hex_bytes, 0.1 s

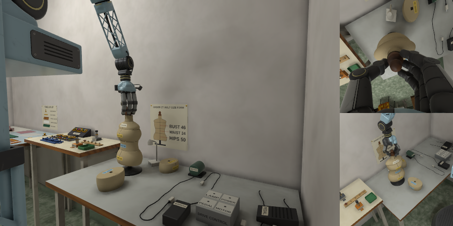R -249 53 1048, 5 100 -4, 51 -6 -86, 31, tips 0 -31 176, 30 17 177, 0 23 178, -30 15 176. Camera 415, 0 6 100, 100 0 0

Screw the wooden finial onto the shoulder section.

7FE7EC7FD8017DBA1AE55800800800800800800800800800800800800
